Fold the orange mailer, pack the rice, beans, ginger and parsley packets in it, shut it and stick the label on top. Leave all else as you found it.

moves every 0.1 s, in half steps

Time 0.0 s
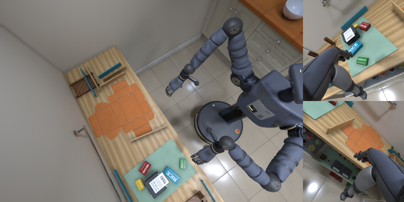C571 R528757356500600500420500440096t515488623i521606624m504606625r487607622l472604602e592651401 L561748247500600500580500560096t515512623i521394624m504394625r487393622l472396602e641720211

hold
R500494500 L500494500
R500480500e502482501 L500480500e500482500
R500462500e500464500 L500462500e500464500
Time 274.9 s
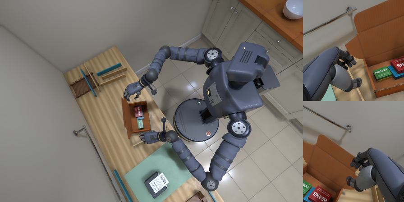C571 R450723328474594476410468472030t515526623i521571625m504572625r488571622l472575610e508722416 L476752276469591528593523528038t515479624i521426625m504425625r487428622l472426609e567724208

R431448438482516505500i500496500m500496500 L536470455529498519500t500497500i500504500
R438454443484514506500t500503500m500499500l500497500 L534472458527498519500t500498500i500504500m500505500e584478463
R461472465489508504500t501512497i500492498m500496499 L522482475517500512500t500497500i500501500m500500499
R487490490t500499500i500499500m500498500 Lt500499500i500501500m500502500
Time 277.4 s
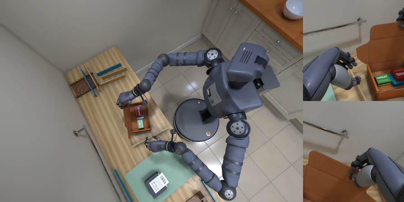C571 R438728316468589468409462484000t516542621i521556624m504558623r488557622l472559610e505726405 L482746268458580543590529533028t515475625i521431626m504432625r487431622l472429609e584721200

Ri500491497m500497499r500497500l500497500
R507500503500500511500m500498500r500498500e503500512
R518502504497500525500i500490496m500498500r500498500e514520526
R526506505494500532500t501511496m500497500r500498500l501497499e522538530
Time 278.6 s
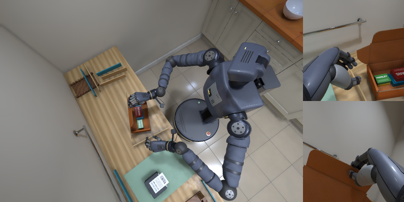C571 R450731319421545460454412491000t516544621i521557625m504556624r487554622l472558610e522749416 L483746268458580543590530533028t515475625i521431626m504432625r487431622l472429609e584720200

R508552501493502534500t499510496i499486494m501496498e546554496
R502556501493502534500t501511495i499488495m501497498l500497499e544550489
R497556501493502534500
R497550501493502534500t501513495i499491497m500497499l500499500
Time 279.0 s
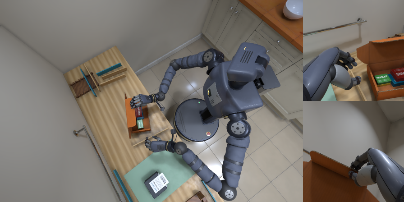C571 R452739319411520459480402496000t516543622i521556625m505556624r486555622l472556609e530759414 L482746267458580543590529533028t515475625i521431626m504432625r487431622l472429609e584720200

R496548500493500534500
R496538500495498526500t502515494i500491497m500496499
R494522499
R494508499499500497500t501508497i500495499m500498499r501497499
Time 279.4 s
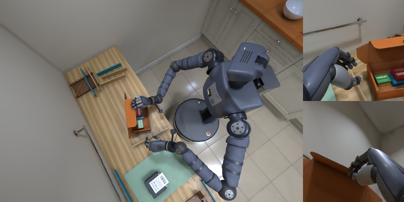C571 R452744319410505458495400499000t516542623i521555625m504557625r486556622l473556609e531761412 L482746268458580543590529533028t515475625i521431626m504432625r487431622l472429609e584720200

R496500498500502489500t500501500i499500500m500500499r500499500
R498494499502502486500t500499500i499502500m500501500r500501500l500502500
R498490499503500484500t500498499i499503499m500503500r500502500l500503500
R504486502501500483500t500500499i500500499m500501500r500500499l500501500
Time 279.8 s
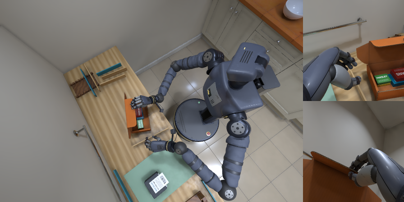C571 R452742319410514458486401497003t515540622i520559625m504560625r486559623l473558609e532761413 L482746268458580543590529533028t515475625i521431626m504432625r487431622l472429609e584720200

R515478505501500483500t500499500i500501500m500501500r500501499l500502500
R532466506502500481500t500490501i500508500m500508500r500510500l500510500
R547452508502500481500t500487501i500511500m500510500r501511499
R544458509502500486500t500488501i501511500m500507500l501508500
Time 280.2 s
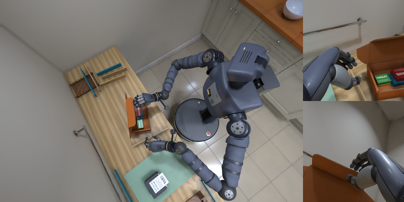C571 R460734320413527458473404496022t515530623i520568625m504568625r487568622l473567609e534762416 L482746268458580543590529533028t515475625i521431626m504432625r487431622l472429609e584720200

R524480504i501505500r501503499l500505500
Rt500497501i501500501r501500500
Ri500497501
Ri500497500
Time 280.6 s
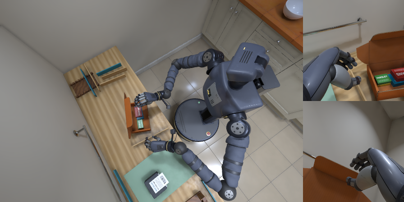C571 R461733320413528459471404495028t515526624i521570626m504569625r488569621l473571609e534761417 L482746268458580543590529533028t515475625i521431626m504432625r487431622l472429609e584720200

hold
Rm500500501
R501500503
hold
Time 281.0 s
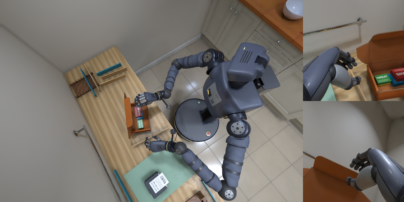C571 R461733321413528459471404495027t515526624i521568625m504569626r488569622l473571609e535761417 L482746268458580543590529533028t515475625i521431626m504432625r487431622l472429609e584720200

hold
hold
R494498524498500486500
R488498545495500472500e493472541
R487496553493500466500
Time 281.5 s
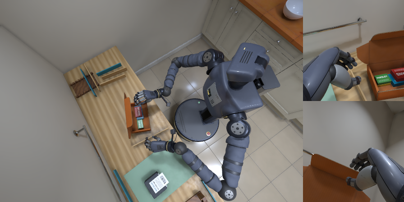C571 R460733324416534458464407497027t515526624i521568625m504569626r488569622l473571609e534759421 L482746267458580543590529533028t515475625i521431626m504432625r487431622l472429609e584720200

R487498553494500464500
R488498552494500464500
R488500552494500464500
R487500553493500466500
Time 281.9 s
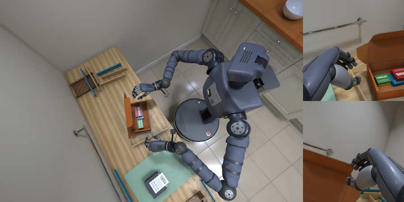C571 R458734337429555456439421501027t515526624i521568625m504569626r488569622l473571609e533751431 L482746268458580543590529533028t515475625i521431626m504432625r487431622l472429609e584720200

R487498553493498466500e495444550
R485500553494498464500
R485500553494500464500
R484502550493500466500 L496500498503500499500
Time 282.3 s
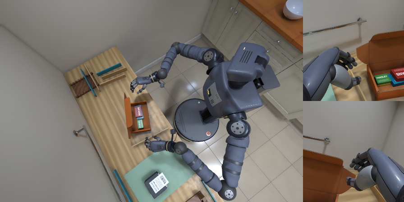C571 R455734348445569452420440504027t515526624i521568625m504569626r488569622l473571609e532739442 L482746268458580543590529533028t515475625i521431626m504432625r487431622l472429609e584721200

R482502545493498466500 L490498498
R476504538491496467500 L477496498506500496500
R469508530489496466500l500499500 L464496497509502495500i500501500l500501500
R462512522486496467500 L449494492512504492500
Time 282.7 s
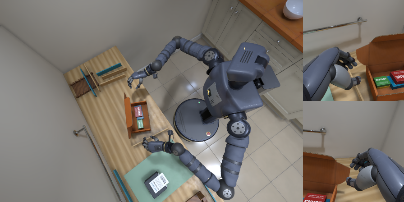C571 R451735356465577446408461505027t515526624i521568625m504569626r488569622l473571609e532730447 L478745267460579547590526534028t515475625i521431626m504432625r487431622l472429609e581721201

R458514512485494469500m500499500r500499500 L435492488515504491500t500499500m500501501r500501500
R451516502485492471500 L421490486518504490500
R445518495482492472500t500501500 L412490487519504487500m500501500
R442520492479492473500e466496467 L403490487522506486500
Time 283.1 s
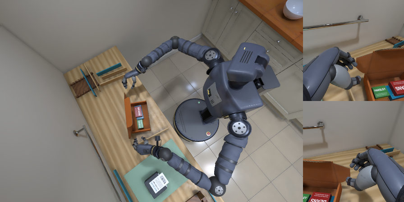C571 R442738357483576437402481504027t515526624i521568625m504568626r488568621l473570609e527728443 L464744265467575557593516533027t515474625i521432626m504432626r487432622l472430609e570720205

R447522491480492476500 L407488487521506488500
R468512494489494486500 L442492492512502492500
R491504496
hold
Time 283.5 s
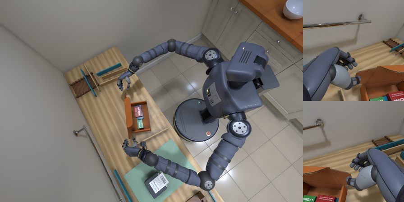C571 R433742355497570429400496500026t515527624i521568625m504568626r488568621l473570609e522728438 L448742264475570566595504531026t515474625i521432626m504433625r487432622l472430609e559719211

hold
hold
L498502499
R497502501
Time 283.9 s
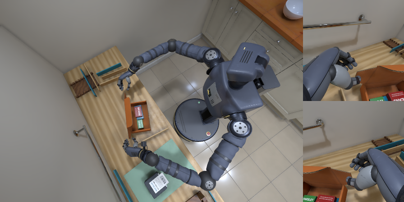C571 R434741355497570429400495500026t515527624i521568625m504568626r488568621l473570609e522728438 L449742264474570566595505532026t515474625i521432626m504433625r487432622l472430609e560719211

R500502500
L502498501502500501500
L500500500
hold
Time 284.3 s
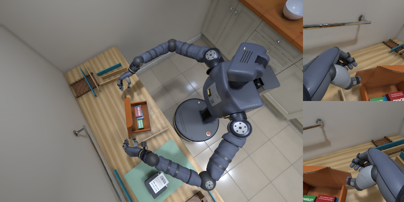C571 R434742355496570429400495500026t515527624i521568625m504568626r488568621l473570609e522728438 L449742264474570567595505532026t515474625i521432626m504433625r487432622l472430609e560720211

hold
R499516482498502499500t500501500i500499500m500499500r500497500l500497500 L494516517t500497499i500503499r500503500l500503500
R499534464t500506498i500497499m500498499r500495500l500495500 L490532533500498500500t500492498i500506498m500502499r500505500l500506500
R497542457501502498500t500504500i500495500m500495500 L486542540500496500500t500499500i500502500m499500500
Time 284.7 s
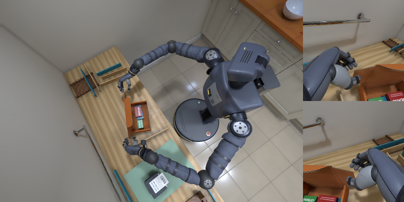C571 R434745351496570429400496501023t515528624i521567625m504567625r488565622l473568609e521730435 L448745267474570567595505532021t515471624i521435625m504433625r487435622l472432610e558721213

R497536463 L488538536500496500500t500496499i500502500m500501500
R501522478500502500500t500497501i500501500m499500500 L494524524t501491498i500505499m500503500e489506510
R503508493t500506499i500497499m500498499 Lt500500501i500502500m500503500
Rt500499500i500501500m500499500 Lt500501500m500501500r500501500
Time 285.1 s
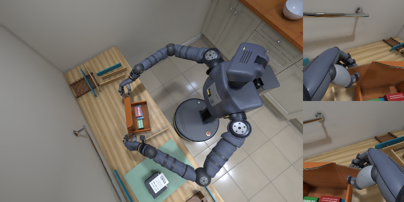C571 R433751346496570429400496502018t515531624i521564625m504564625r488563622l473565609e520733432 L446750272473570566594505534012t516465623i521439624m504436625r487437622l472435609e556723215

Rt500505499i500497500m500498500r500495500l500495500 Lt500496499i500503500m500502500l500504500
Rt501508497i500495499m500497499l500494500 Lt501488496i499507498m500503499r500502499
Rt501515495i499492498m500496498r500495500 Lt501487496i499508498m500504499r500503499
Rt501512496i499493498m500496499 Lt501491497m500503499l501502500
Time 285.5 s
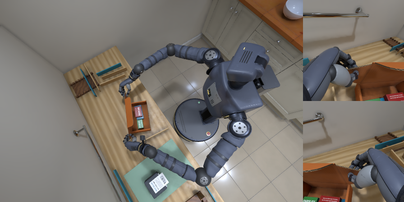C571 R433751346496570429400496502004t516540621i521558624m504560624r488559622l473560609e520733432 L446750272473570566594505534002t516458621i520444624m504439624r487439621l472439609e556723215

Rr500497499 Li500504498m500502499r500501500l501502500
Rm500498500l500499500 Li500505498
R500500500500502500500t501507498i500497499m500498499l500498500 L502500501500498500500t500494498m500502500r500501500l500502500
R506500501500514500500m500498499 L509500504501486498500
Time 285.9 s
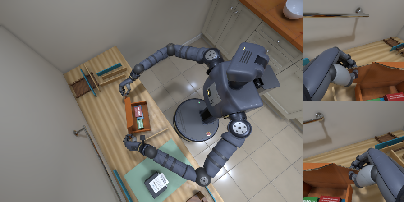C571 R433750346496570429400496502000t516542621i520556623m504558624r488559622l473559609e520733432 L446750272473570566594505534000t516457621i521444624m504440623r487439621l473441609e556723215

R516500498500526500500t501508497i500496499m500498499 L517502506501474498500i500506498r500502500
R521502498498532499500l500499500 L518502508500468500500
R520502496498534499500 L517502510502466501500m500502499
R518502495498534499500m501497499e505522489 L515502511502464501500t501494498r501503499l500501500
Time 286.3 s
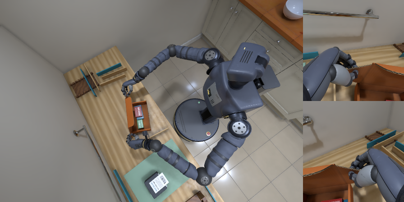C571 R436751346480570431403496524000t516542621i520555624m504558624r487560622l473557609e523737432 L449751273459570559584504554000t516457621i521444624m504441624r487439622l473442610e558728215

R517500492498534499500e499520482 L514502513503466499500r501504499
R518500490498534499500 L513500515503466499500i500505499
R518500489498534499500 L512500517502466501500t501493498
R517500486498534499500 L513502519502466501500e476516529
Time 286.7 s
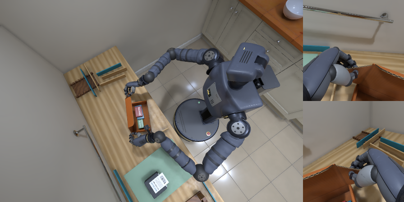C571 R439751346463569438412496548000t516542621i520556624m505558624r487560622l473557609e523742428 L451751274444569546567504574000t516457621i521444624m504441624r488438622l473443610e556733219

R519502482498534499500 L512502523503466499500i499506498m501503499
R521502479498534499500 L512502527503468499500l500501500
R520502474498532499500t501507498 L512502532503468499500i499507497
R520502470498526499500i500494498 L510502535502472501500t501493497i500508497
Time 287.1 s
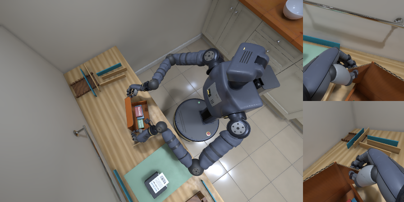C571 R442751343448568448428497569000t516543621i520557624m505558624r488558621l473557609e521747417 L454750278434568532546503589000t516457621i520443625m505442624r488441621l472444610e550737227

R519502467498520499500r500499500l500499500e487508450 L507504538500480500500
R519506467499514502500i500492498m500497500r500499500 L508508536499488502500t501493498
R522512470499506506500t500507497i500491497 L511512534500494504500i499510496m500501500
R531520479499502513500m499499500 L524520530499498513500t500493497
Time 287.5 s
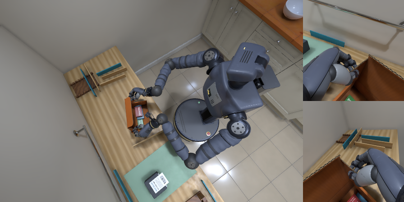C571 R446751338440565454437496577000t518542622i521559625m505555624r488556621l473556609e520750410 L456751284428566524535504594000t518457622i521442625m505443623r488442621l472444609e546740234

R536526488496500518500t499508497i500491497r500499500 L531526525496500518500i499510497
R526520490497496512500t498508497m500499499 L521522516496502514500
R511512490500496504500 Li500510497
Rr500499500
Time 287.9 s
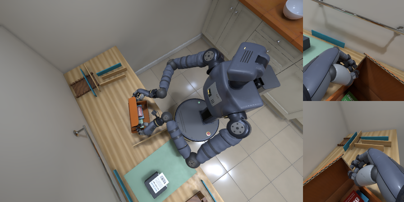C571 R451753338433558454439491578000t518542622i521560625m504555623r488555621l473556609e524754411 L460753287421558521533509594001t518459622i520441625m505443623r488442621l472444609e549744234

hold
Lt498491497
R502508490501496498500 L499510506500504500500e499496497
R516522494499496508500 L512522508499504508500
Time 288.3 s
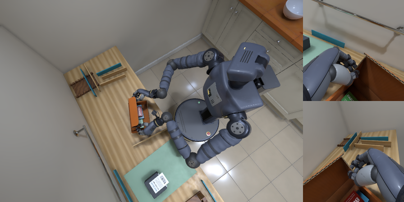C571 R451753338432558454439491579000t518542622i521560625m504555623r488554621l473556609e524754411 L460753287421557522533509594001t518459623i520441625m505443623r488442621l472444609e549744234

R531536499497496521500t496508496r500499500e530520527 L528536510496504518500
R539546500497496525500 L536546512496504524500
R537548501497496525500 L533548510495504526500t497491496
R532550501497496525500 L528550506495502526500
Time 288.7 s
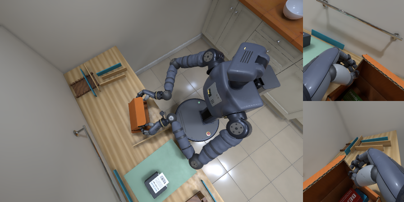C571 R458760339423543453441482579001t517542622i521560625m504555623r488554621l473556609e532759417 L467760288412543521531518593001t517459623i520442625m505443623r488442621l472444609e556750232

R527550503497496525500 L525550503496502524500
R520546505496498523500 L520546500495504522500e541538505
R515540507498498519500 L514540498495504520500e542538508
R508528501 L507528499e527524508
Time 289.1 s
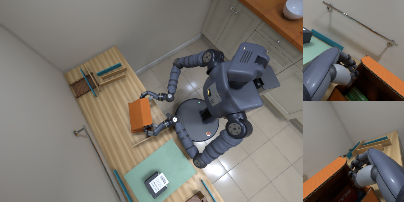C571 R463767341417526451445474579001t516541622i522559625m504555623r488553621l473556609e539763420 L472767287406526520527526593001t516460623i520443625m505443623r488442621l472444609e564758233

R502514501501498503500t499510496i499490497m500499500r500499500l500499500 L501514498497500501500t499489495m500501500l500501500
hold
hold
Rt499509497i499493498 Lt499484494i500509497m500502500r500501500
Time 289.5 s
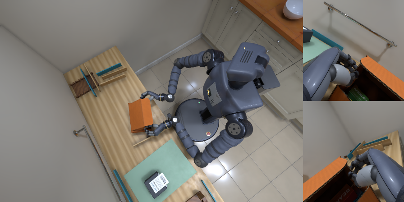C571 R463768341417525451445473579000t516540622i521558625m504554623r488553621l473555609e539763420 L472768287405525520527527592001t516460623i520443625m505444623r488442621l472445609e565759234

Rt500503499i500498499 Lt501476489i500514495m500504499r500502499
Rt500499500i500501500m500501500r500501500l500501500 Lt501475488m500504498
R501506498t500498500i500502500m500502500r500503500l500503500 L498504499t501475488i499516494l500501500
R506502501t499500500i500499500m500501500r500501500l500501500 Lt500475488i498517494m500502499
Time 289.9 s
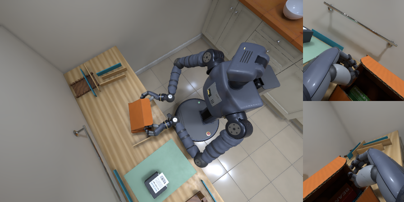C571 R463769341417525451445473579004t517539623i521560625m504555623r488554621l473557609e539763420 L472769287405525520527527592000t518459623i522443625m505447622r488444620l472445610e565759234

R526492505503498499500t499499500i500501500m500502500r500502500l500502500 Li498517493
R546484510503498497500t500497500i500503500m500504500r500504500l500504500e511494525
R544482515509494491500t499488501i500510500m500511501r500511500l500511500
R527480519513488486500t499492501i500505500m500507501r500509501l500509500
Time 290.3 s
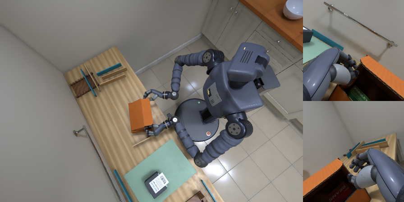C571 R472766344420532449441472576018t516532623i521566625m504563624r488562621l473564610e541762425 L472769287405525520526527593000t517458623i521443625m505447623r488444620l472446609e565759234

R510480522515484481500t499489501i500507500m500510501r500512501l500508500
R500480524519482478500t500495501i500502500m500505501r500506500l500506500
R496480523521480477500t500493500i500504500m500507501r500507500l499507500
R496482523521480477500t500496500m500503501r500503500
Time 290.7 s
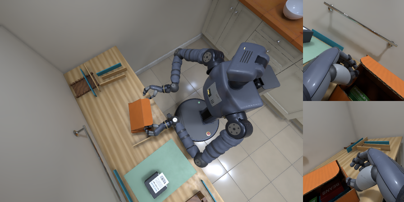C571 R473762348434551445427473562032t515523624i521571625m504571625r488571622l473573610e540753436 L472769287405525520526527593000t517458623i521443625m505447623r488444620l472446609e565759234

R496480523521480477500t500495500i500504500m500505500r500505500l500505500e483438547
R496480523521480477500t500496500i500503500e481434542 Lt499475487m500501500
R495480520520480476500t500496500i500504500m500504500r500504500l500504500
R495480515520480476500t500496500i500504500m500503500r500503500l500503500
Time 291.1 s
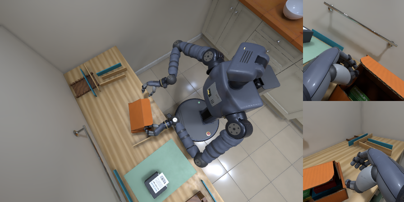C571 R473759353451568446416477549040t515519624i521574625m504575625r488575622l473577610e536740445 L472769287405525520526527593000t517458623i521443625m505447623r488444620l472446609e565759234

R493478506521478477500m500503500r500503500l500503500
R490476498523478478500t500496500i500503500m500504500r500503500l500503500
R487472485522478479500i500503500r500503500l500503500
R486470474522478479500t500496500i500504500m500503500r500504500l500503500
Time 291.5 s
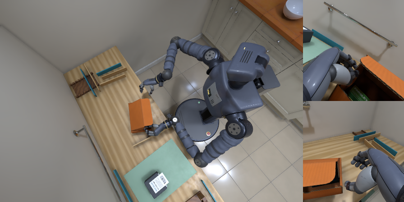C571 R471754353471583452406485531049t515515624i521579625m504579625r488579622l473581610e530731445 L472769287405525520526527593000t517458623i521443625m505447623r488444620l472446609e565759234

R484470468522478479500m500503500l500503500
R484470467522478479500t500496500i500503500m500503500r500503500l500503500
R484470467522478481500i500503500m500503500r500503500l500503500
R486470463522478481500t500497500i500503500m500503500r500503500l500503500 Lt498475487i499518492m500500501
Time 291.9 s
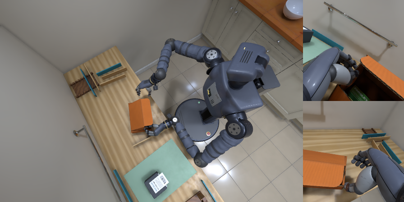C571 R469747345494594465401498511057t515511624i521583625m504583625r488584622l473586610e519725436 L472769287405525520526527593000t517458623i522443625m505447623r488444620l472446609e565759234

R488476453521478483500
R490482440522480486500t500498500i500502500m500502500r500502500e449470429
R493490427522482490500 Li496518493m500503498
R497498415521482492500
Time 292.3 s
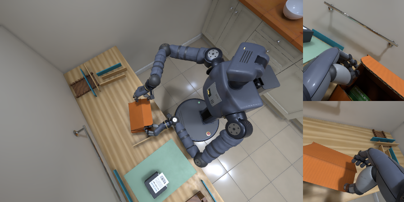C571 R467744332508598481400507496061t515509624i521585625m504585625r488586622l473588610e508719420 L472769287405526519526527593000t518459623i524443626m504448623r488444620l472446609e565759234

R500506403522484495500
R499508394521486498500
R499512394519486497500
R501516406516488498500e487480398 Lt498480490i498514494m500501499
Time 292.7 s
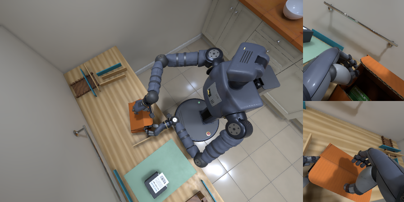C571 R468746310512599498402512486062t515509624i521585625m504585625r488586622l473588610e501715395 L472769287405526520527527593000t518459623i523443626m504448623r488444620l472446609e565759234

R502524442511492500500 Lt499493498i499505499
R502528477504496500500 Lt500501500i500499500m500499500r500499500l500499500
R500520496 Lt500502500i500498500m500497501r500497500l500497500
Lt499502500i500497500m500496501r500496500l500496500
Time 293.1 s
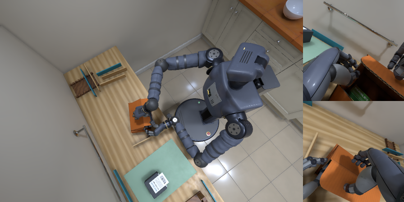C571 R468751305513599502402513484062t515509624i521585625m504585625r488586622l473588610e501715386 L472769287405526520527527592003t519461623i523440626m504446623r488442620l472444609e565759234

Lr500499500
Lr500501500
hold
Rt501500500
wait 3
R502500501
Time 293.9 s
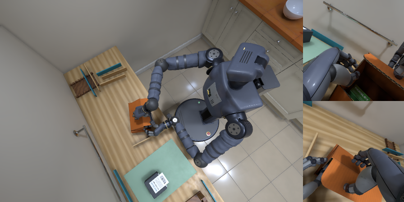C571 R468751305513599502402513484062t515509624i521585625m504585625r488586622l473588610e501715386 L472769287406526520527527592006t518462624i523439626m504444624r488443620l472442609e565759234

R502498501 L501498503
hold
hold
hold
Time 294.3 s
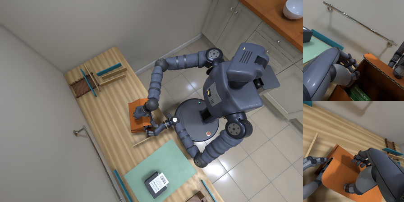C571 R468751305513599502402513484061t515509624i521585625m504585625r488586622l473588610e501715386 L472769287406526520527527592006t518462624i523438626m504444624r488443620l472442609e565759234

L508498501t499508500i500494499m500492500r500493501l499490500
L518494504t499506500i499497499m500495501r500495501l500493500
L536488503499502497500t498513500i499490499m500487501r500490501l499487500
Rt499499500 L547484497498504495500t498506501i499497500m500495501r500495501l501495500e521490472
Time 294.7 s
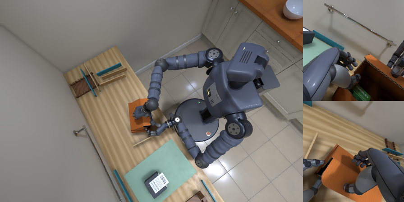C571 R468751305513599502402513484062t515508624i521585625m504585625r488586622l473588610e501715386 L478767288406528521529527592024t516472624i522431625m504434625r488434621l472430610e567759233

L538488484495510487500t499512501i499491500m500488501r500489501l501489500
L520490470493514477500t499505500i499498500m500496500r499495500l501496500
Rt500500501 L508492462491518472500t500511500i500490500m500489500r500489500l500490499
Rt500501500 L505494460491520472500t500503500i500498500m500498500r500497500l500498499
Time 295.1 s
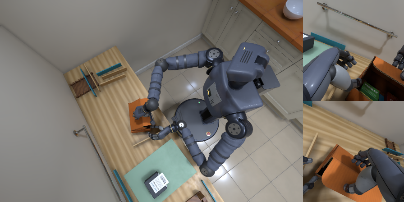C571 R468751305513599502402513484062t515508625i521585625m504585625r488586622l473588610e501715387 L482766282415544529543526586043t515482624i521424625m504424625r488424622l472421609e572752222

Rt500501500 L504494458491520472500t500509500i500491500m500491500r500490500l500491500
L502494457490520469500t500503500i500497500m500497500r500497500l500496500e517432444
L501494459489520471500t500511500i500490500m500489500r500490500l500490500e513430451
R500500500t501500500 L499496462489520471500t500503500i500498500m500498500r500498500l500499500
